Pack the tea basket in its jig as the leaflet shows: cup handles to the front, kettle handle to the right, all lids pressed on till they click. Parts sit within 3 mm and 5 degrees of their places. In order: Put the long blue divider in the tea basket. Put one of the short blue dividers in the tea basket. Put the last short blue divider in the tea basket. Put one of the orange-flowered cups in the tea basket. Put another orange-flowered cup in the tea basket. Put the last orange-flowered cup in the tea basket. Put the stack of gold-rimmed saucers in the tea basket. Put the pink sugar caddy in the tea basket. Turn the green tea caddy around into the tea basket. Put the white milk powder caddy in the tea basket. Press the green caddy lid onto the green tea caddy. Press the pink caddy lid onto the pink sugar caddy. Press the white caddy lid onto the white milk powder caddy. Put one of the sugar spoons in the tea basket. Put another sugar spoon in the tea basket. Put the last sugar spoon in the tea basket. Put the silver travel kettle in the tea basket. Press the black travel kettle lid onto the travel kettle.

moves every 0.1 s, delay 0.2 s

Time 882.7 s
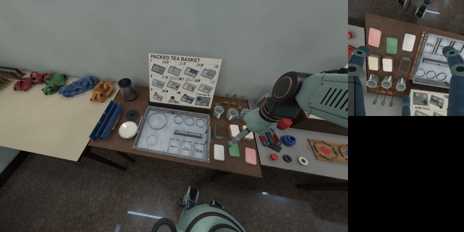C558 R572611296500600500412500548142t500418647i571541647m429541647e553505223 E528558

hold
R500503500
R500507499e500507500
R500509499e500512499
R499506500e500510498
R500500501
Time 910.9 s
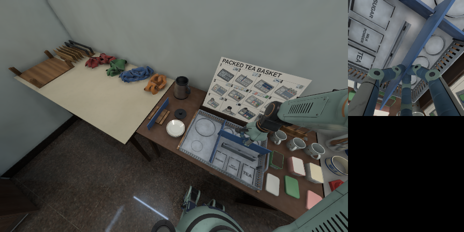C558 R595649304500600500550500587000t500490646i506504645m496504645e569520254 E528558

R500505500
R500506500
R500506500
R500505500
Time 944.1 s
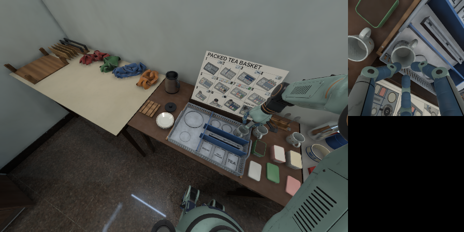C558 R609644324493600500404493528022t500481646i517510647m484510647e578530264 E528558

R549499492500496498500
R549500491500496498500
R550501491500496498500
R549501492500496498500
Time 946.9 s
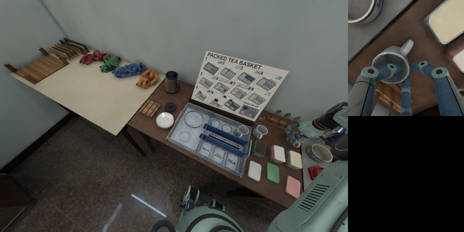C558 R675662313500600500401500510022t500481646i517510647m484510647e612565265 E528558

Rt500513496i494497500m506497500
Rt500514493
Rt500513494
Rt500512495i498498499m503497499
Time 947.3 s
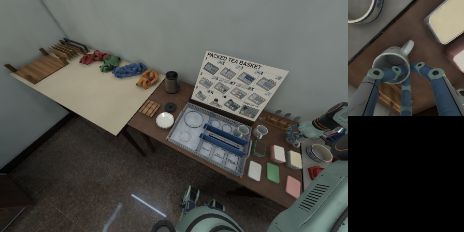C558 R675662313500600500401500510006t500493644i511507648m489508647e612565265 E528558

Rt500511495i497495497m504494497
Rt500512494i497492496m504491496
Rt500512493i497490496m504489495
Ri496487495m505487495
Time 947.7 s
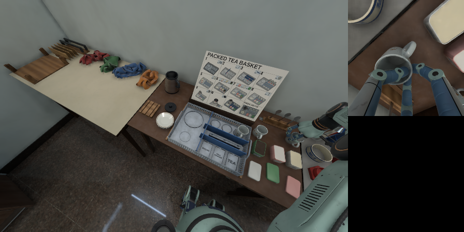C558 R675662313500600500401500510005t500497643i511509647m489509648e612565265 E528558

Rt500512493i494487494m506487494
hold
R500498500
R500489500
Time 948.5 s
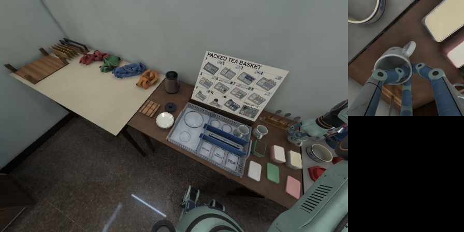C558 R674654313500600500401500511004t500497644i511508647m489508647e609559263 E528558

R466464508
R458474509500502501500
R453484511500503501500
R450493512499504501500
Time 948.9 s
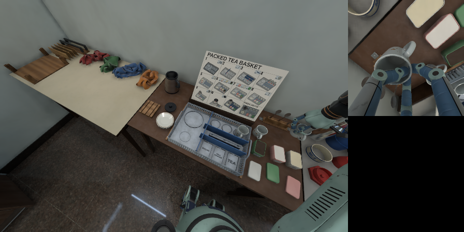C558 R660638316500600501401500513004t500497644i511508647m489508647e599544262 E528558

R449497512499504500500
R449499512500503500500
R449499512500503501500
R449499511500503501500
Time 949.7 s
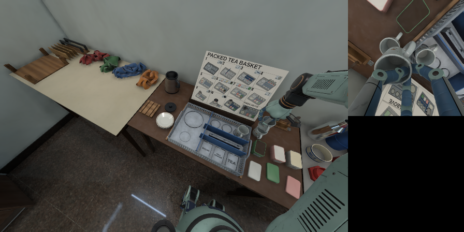C558 R615636327500600500403500523004t500497644i511508647m489508647e577529263 E528558

R449503512500503501500
R451510511500503501500
R455519511500503501500
R466529508
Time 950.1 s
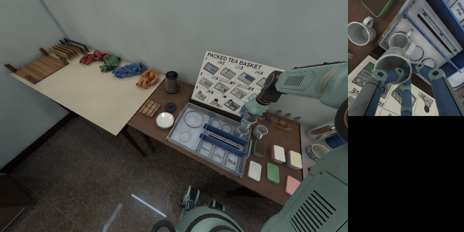C558 R593639332500600500404500529004t500497644i511508647m489508647e568527265 E528558

R478536505500501501500
R489532503
R496522501
R499511500
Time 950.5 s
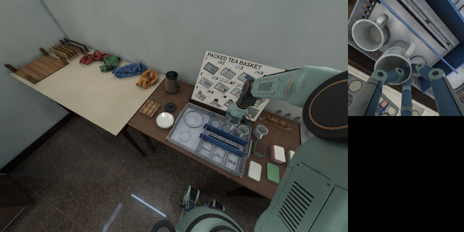C558 R582652335499600499405500531004t500497644i511508647m489508647e565533271 E528558

hold
hold
R501504499501500501500
R502509499501501502500
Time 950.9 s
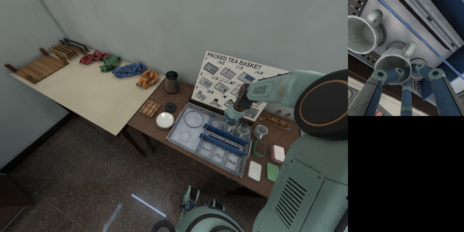C558 R582655335499600500405499531004t500497644i511508647m489508647e566534273 E528558

R502512500501501502500
R501512501
R500510500
R500507500
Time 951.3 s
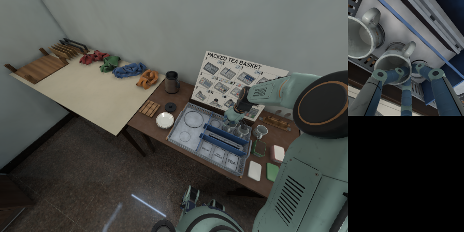C558 R582660335497600501405497531004t500497644i511508647m489508647e567536274 E528558

R500503500
R500501500
hold
hold
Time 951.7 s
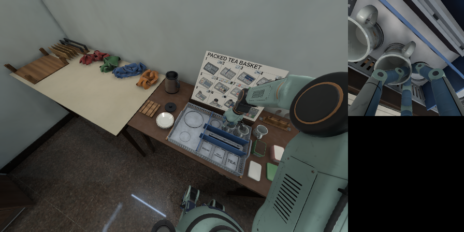C558 R583661335497600501405497531004t500497644i511508647m489508647e567537275 E528558

Rt500506497i499499500m503494498
Rt500501500i499500500m501500500
Rt500498500i502501500m498501500
Rt500495500i504501499m496501499
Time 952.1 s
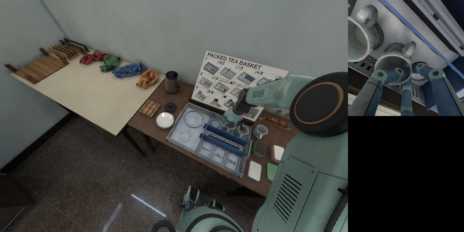C558 R583661335497600501405497531005t500497644i511510648m489509648e567537275 E528558

Rt500488501i507502499m493502499
Rt500486501i507501499m493501499
Rt500490502i502499500m498500500
Rm501499500
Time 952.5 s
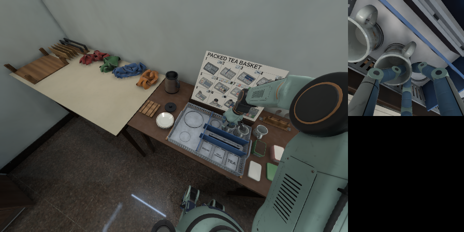C558 R583662335497600501405497531020t500486645i517511646m483511647e567537275 E528558

hold
Rm501499500
R499499500
R498499501
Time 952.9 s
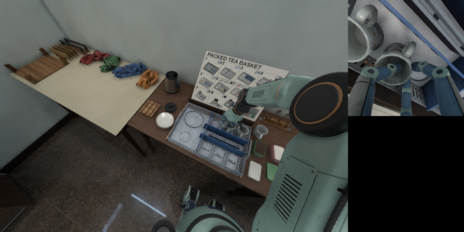C558 R583662335497600501405497531022t500481646i516510647m484510647e567537275 E528558

R498500501
hold
hold
hold
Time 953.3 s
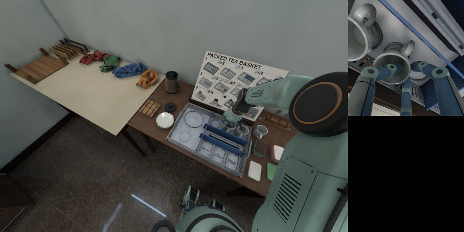C558 R582662335497600501405497531021t500481646i516510647m484510647e567537275 E528558

R499491500
R500480500500501501500
R505471498500507501500
R511468497499516500500
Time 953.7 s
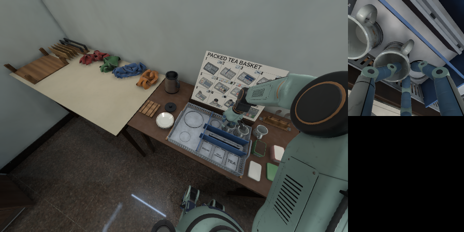C558 R582657335496600501405496532021t500481646i516510647m484510647e567535273 E528558

R518477496498529500500
R525489495498539500500
R529497494498544500500
R530499494499545500500
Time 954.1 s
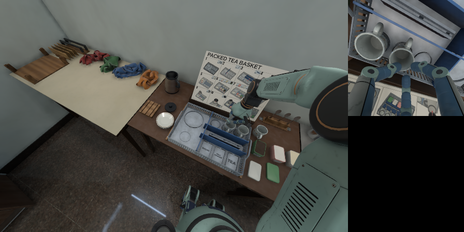C558 R589648333497600501425497566021t500481646i516510647m484510647e569531269 E528558

R528500494499544499500
R528500493498544499500
R528501493498544500500
R528501494499544500500
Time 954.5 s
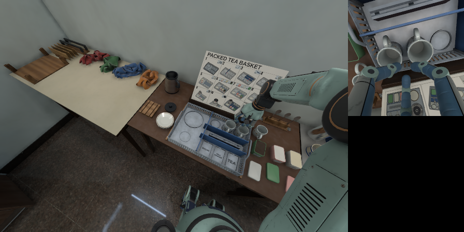C558 R602647330498600501484499599021t500481646i516510647m484510647e574532267 E528558

R528500494499545499500
R528500494499545499500
R528500494500545500500
R528500493500545500500
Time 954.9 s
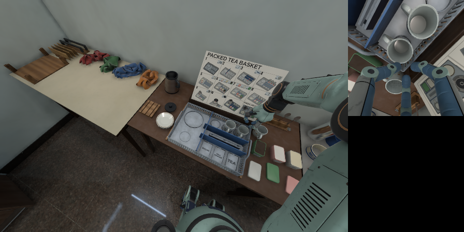C558 R614647328498600500549501587021t500481646i516510647m484510647e579534267 E528558

R528500494499544499500
R529500494499544499500
R529501494499545499500
R528502493500544499500
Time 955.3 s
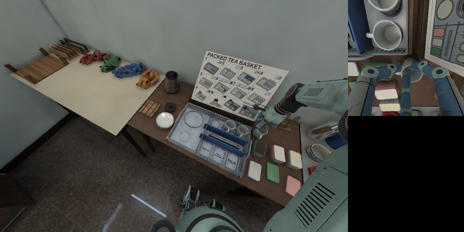C558 R627647325499600500593501537021t500481646i516510647m484510647e585536266 E528558

R526503494500542499500
R523504495500538499500
R517508496500528500500
R511509498500517500500
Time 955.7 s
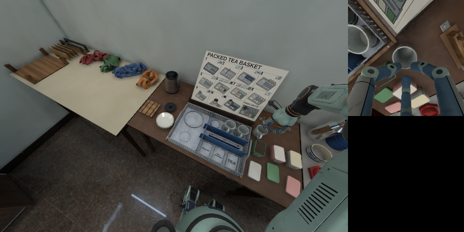C558 R638649322500600500597500474021t500481646i516510647m484510647e590540266 E528558

R505506499
R501502500500502499500
hold
hold
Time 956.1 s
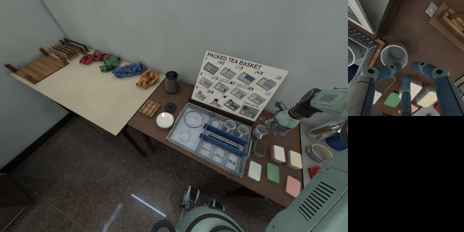C558 R641651321500600500591500460021t500481646i516510647m484510647e592542266 E528558

hold
hold
R500506500
R499513500
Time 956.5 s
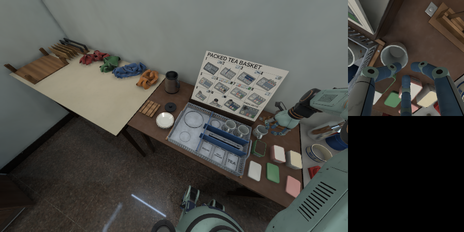C558 R641651321500600500591500460021t500481646i516510647m484510647e592542266 E528558

R499519500
R500521500
R500519500
R500513500
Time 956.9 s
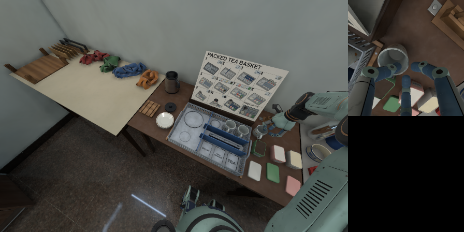C558 R641659321500600500592500460021t500481646i516509647m484510647e593545268 E528558

R500507500
hold
hold
hold
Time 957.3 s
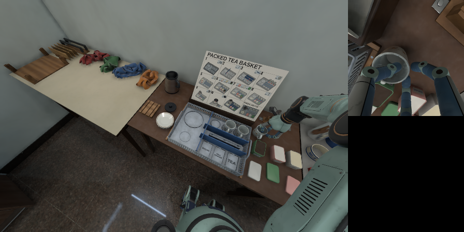C558 R641662321500600500592500460021t500481646i516509647m484510647e594547269 E528558

Rt500511498i495497501m505497501
Rt500512497
Rt500512496i494497500m505497500
Rt500513495m503498499
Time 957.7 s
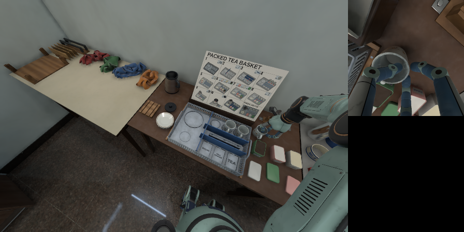C558 R641662321500600500592500460012t500490645i514508648m487508648e594547269 E528558

Rt500512495m503498499
Rt500511496i497497498m504496498
Rt500512494i496494496m505493496
Rt500512494i495491496m507490495
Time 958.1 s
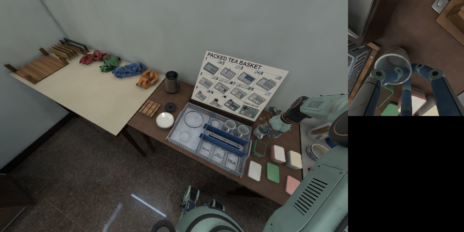C558 R641662321500600500592500460006t500497643i512509648m488509648e594547269 E528558

Rt500512493i494488495m507488494
Ri494487494m506487494
Ri494487494
hold
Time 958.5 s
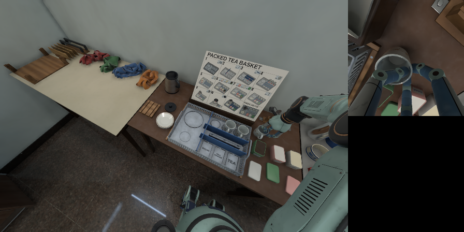C558 R641662321500600500592500460005t500497644i512508647m488509648e594547269 E528558

R500498500
R500490500
R499479501
R496466502
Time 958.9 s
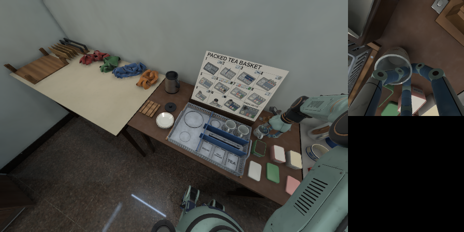C558 R641661321500600500592500460005t500497644i512508647m488508647e594546269 E528558

R492457504
R485455508
R476460513500501500500
R466474519500502501500
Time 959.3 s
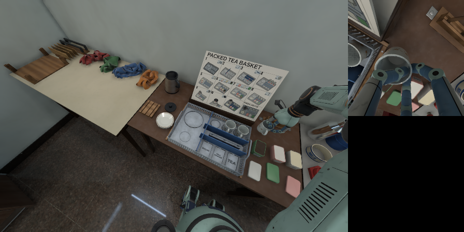C558 R637644324501600500592500460005t500497644i512508647m488508647e588538265 E528558

R459487523499502501500
R455495523499502500500
R452498520500502500500
R450500515
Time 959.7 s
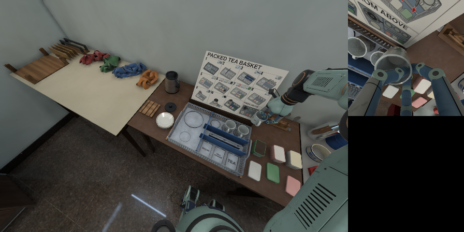C558 R620636333501600500590499457005t500497644i512508647m488508647e580534267 E528558

R449500510500501501500
R448500507500502501500
R450502504
R451510502501502500500
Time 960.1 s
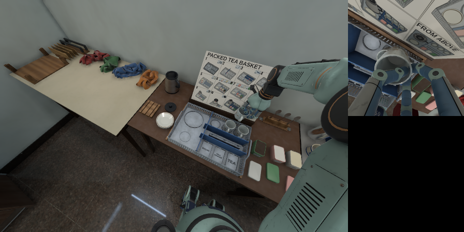C558 R598636338500600500589499455005t500497644i512508647m488508647e570531268 E528558

R456520501
R468531501
R480537501
R490532500
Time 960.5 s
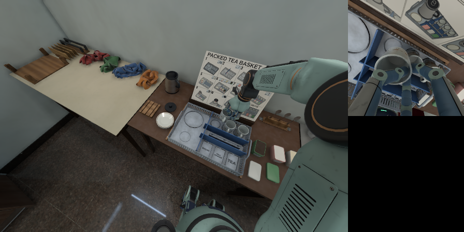C558 R580645339501600500588499453005t500497644i512508647m488508647e563531270 E528558

R496521500
R499511499
hold
hold
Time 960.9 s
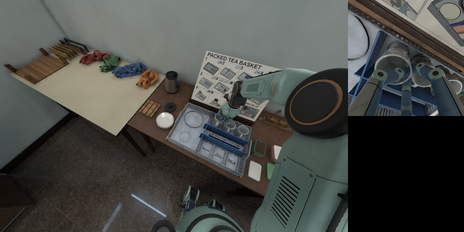C558 R577655339501600500588500453005t500497644i512508647m488508647e563535275 E528558

hold
R500504501499501500500
R499508501498501499500
R498511501498500499500
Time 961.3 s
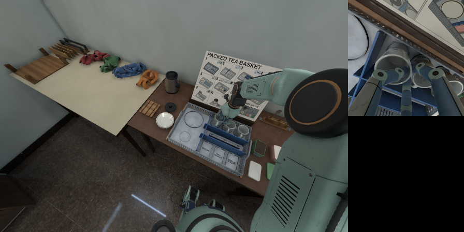C558 R577656339501600500588499453005t500497644i512508647m488508647e563536275 E528558

R499512501499500499500
R500510501
R500508500
hold
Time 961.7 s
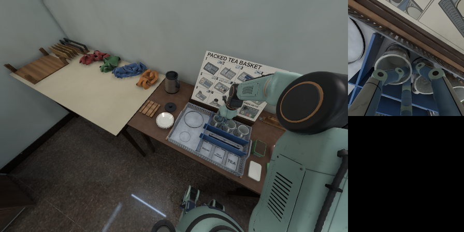C558 R576660339502600498588497453005t500497644i512508647m488508647e563539278 E528558

hold
R500501500t500509495i494493496m506493496
Rt500503498i498497499m502497499
Rt500499500i501500500m499500500
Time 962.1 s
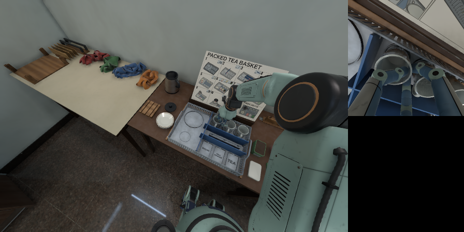C558 R576661339502600498588497453005t500497644i512508647m488508647e563539278 E528558

Rt500497500i503501500m497501500
Rt500495500i505502500m495502500
Rt500487501i507502499m493502499
Rt500487502i504501499m497500499
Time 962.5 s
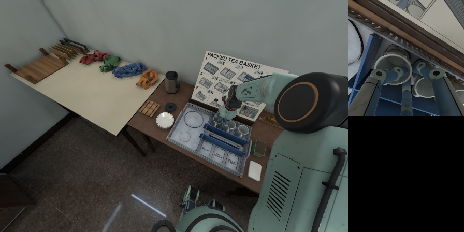C558 R576662339502600498588497453011t500494644i514510647m486510648e563539278 E528558

Rt500491502i500499500
Rt500497501m501499500
R500499500
Rm501499500
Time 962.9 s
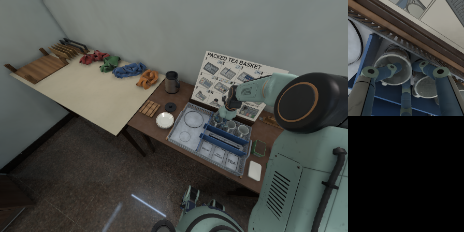C558 R576662339502600498588497453023t500482646i517510647m483510647e563539278 E528558

R501500499
R503500499
hold
hold
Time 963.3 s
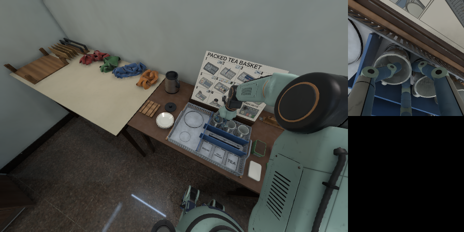C558 R577661339502600498588497452021t500481646i516510647m484509647e563539278 E528558

hold
R500490500t500488500i510506499m490506500
R499480500t500476500i521512499m480512500
R497472499t500467500i530517500m471517500
